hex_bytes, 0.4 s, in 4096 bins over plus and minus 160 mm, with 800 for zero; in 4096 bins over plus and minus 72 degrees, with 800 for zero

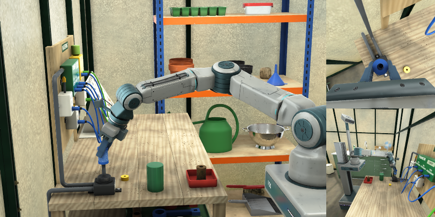R -215 502 1436, -45 88 15, 30 -1 95, 34. Base. Camera 650, 0 24 97, 100 2 0

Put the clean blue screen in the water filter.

7D87FD83E800800800C23800800800
